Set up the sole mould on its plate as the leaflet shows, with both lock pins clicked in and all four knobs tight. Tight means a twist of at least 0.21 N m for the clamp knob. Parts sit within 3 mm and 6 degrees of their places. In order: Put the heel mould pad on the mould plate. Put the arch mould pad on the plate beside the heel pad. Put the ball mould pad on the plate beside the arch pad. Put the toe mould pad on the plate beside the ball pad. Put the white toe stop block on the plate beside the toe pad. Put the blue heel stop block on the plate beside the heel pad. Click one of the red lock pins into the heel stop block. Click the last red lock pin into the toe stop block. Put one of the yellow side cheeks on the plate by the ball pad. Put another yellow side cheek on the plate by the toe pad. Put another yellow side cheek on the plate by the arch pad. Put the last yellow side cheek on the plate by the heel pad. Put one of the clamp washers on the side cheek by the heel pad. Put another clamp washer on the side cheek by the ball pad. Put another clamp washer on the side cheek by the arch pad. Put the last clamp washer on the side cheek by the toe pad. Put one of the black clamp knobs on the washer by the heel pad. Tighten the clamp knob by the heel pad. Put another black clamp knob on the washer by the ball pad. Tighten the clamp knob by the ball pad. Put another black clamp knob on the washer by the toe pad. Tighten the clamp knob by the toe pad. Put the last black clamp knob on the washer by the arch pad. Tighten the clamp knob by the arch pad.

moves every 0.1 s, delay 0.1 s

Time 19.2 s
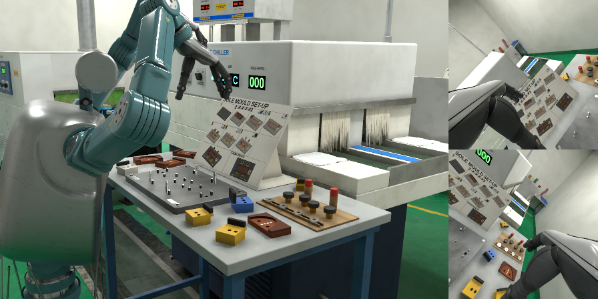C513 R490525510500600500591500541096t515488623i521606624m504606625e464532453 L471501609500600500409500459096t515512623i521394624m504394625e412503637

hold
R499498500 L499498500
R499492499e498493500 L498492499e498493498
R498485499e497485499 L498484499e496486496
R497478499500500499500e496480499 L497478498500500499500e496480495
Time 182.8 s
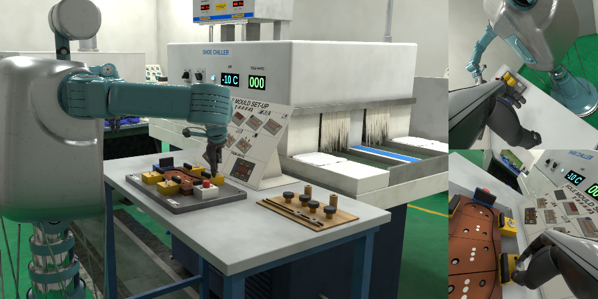C513 R495594580500600500510500599013t515526624i515565625m507544565e495529485 L393572656500600500459500591064t515493624i521413626m504414625e317527670

Ri499505500
Rt500498500
R500499500
R502492498i500502501
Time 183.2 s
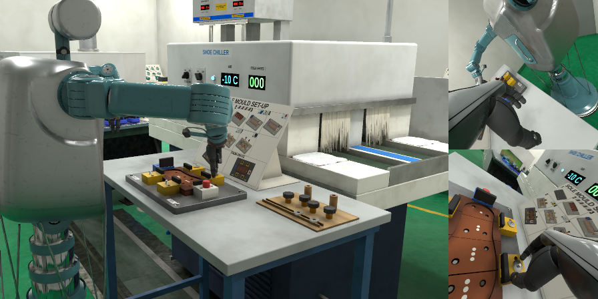C513 R495594580500600500510500599019t515523624i515570625m507544565e495529485 L393572656500600500459500591064t515493624i521413626m504414625e317527670

R505484495500501500500t501500500
R514482485500503500500t500501500m500499504e495490485
R524486475500505500500t500500501m500500506e492491478
R532492467500508500500m500499507
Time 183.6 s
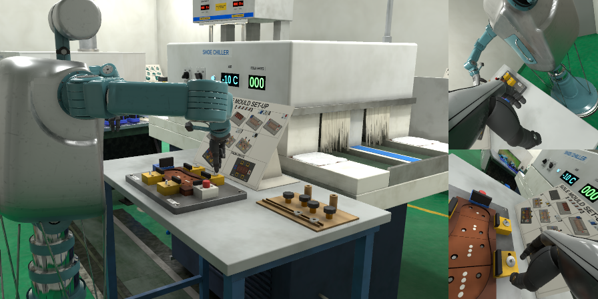C513 R501588574500600500514500599019t515523624i515572626m507543568e493526479 L393572656500600500459500591064t515493624i521413626m504414625e317527670

R535497463500509500500m500500505
R536499462500510500500m500500502
R535500462500510500500m500500502
R535500462500510500500
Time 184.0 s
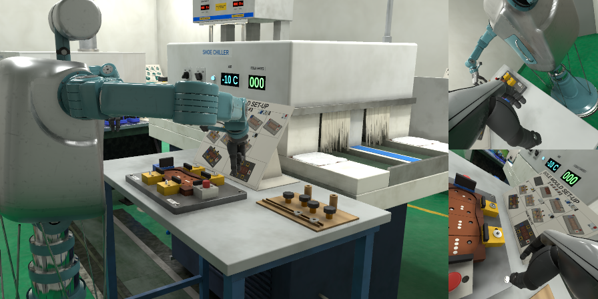C513 R516587558500600500528500596019t515523625i515572626m507543572e488527468 L393572656500600500459500591064t515493624i521413626m504414625e317527670

R536500462500510500500m500500502
R536500462500510500500
R536500462500511500500e493498490
R536500462499511500500
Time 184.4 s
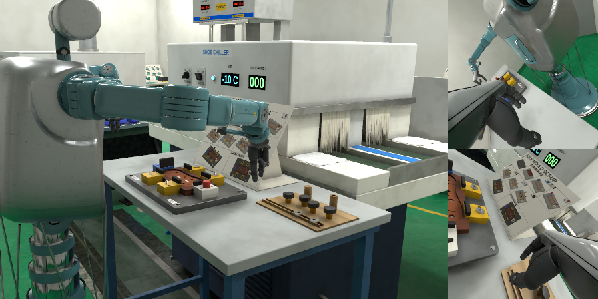C513 R531587542500600501542500591019t515523625i515572626m507543574e483527461 L393572656500600500459500591064t515493624i521413626m504414625e317527670

R536500462499510500500
R535502462500510500500
R535504463500510499500
R530511468500507499500
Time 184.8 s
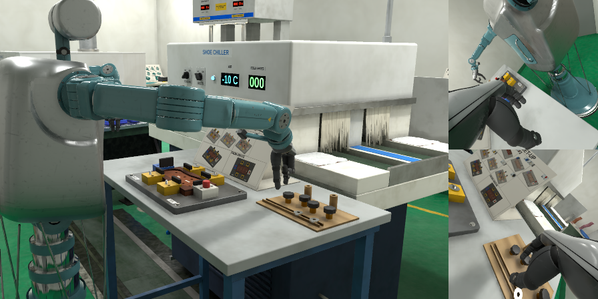C513 R547588527500600500555500583019t515523625i515572626m507543574e482528459 L393572656500600500459500591064t515493624i521413626m504414625e317527670

R523517476499504500500
R513519486499502500500
R506516495
R501510499
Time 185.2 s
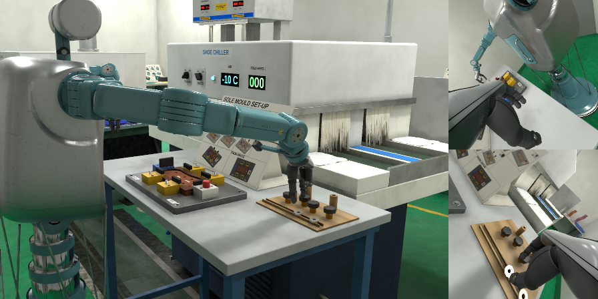C513 R554595520500600500558500581019t515523625i515572626m507543574e483530461 L393572656500600500459500591064t515493624i521413626m504414625e317527670

hold
hold
hold
R500503501
R500507501
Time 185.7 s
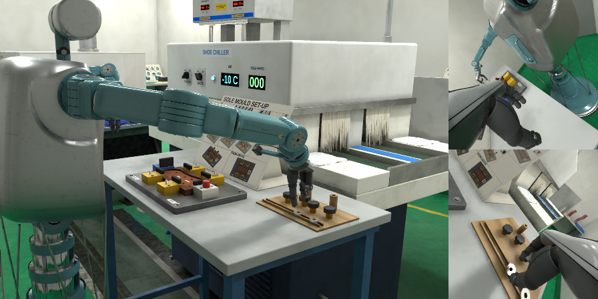C513 R554596520500600500558500581019t515523625i515572626m507543574e483530461 L393572656500600500459500591064t515493624i521413626m504414625e317527670

R500512501
R500514500
R500514500
R500513500t500504500i500496500
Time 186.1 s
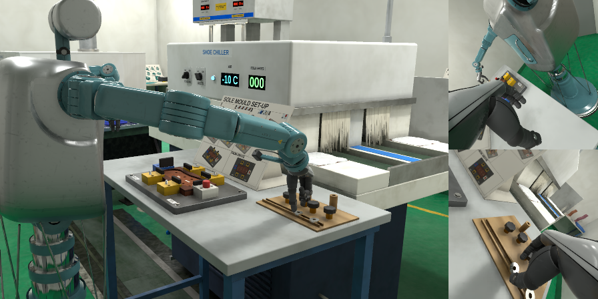C513 R554601520500600500558500581019t515523625i515572626m507543574e484532462 L393572656500600500459500591064t515493624i521413626m504414625e317527670

R500509500t500506500i500494500
R500506500t500506500i500494500
Rt499506500i500494500
Rt499503500
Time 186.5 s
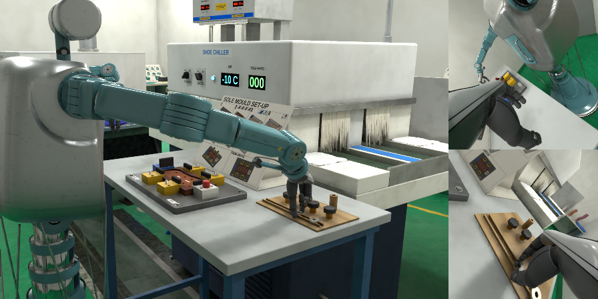C513 R554604520500600500558500581011t515528625i515566626m507543574e485533463 L393572656500600500459500591064t515493624i521413626m504414625e317527670

Rt500505499i501494499m500501499
Rt501507498i501492498m500500497
hold
Rt501508498i501491498m500500497
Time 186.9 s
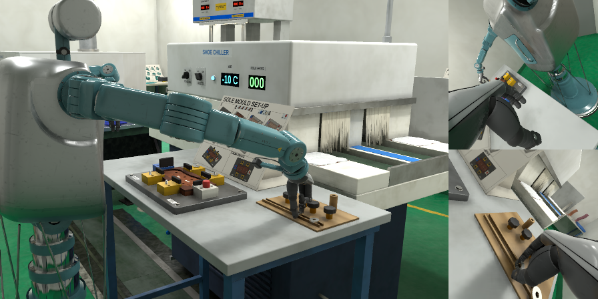C513 R554604520500600500558500581008t515530625i515564626m507543573e484533463 L393572656500600500459500591064t515493624i521413626m504414625e317527670

R500498500m500500497
R500489500m500500497e499493498
R500478500m500500497
R498465502
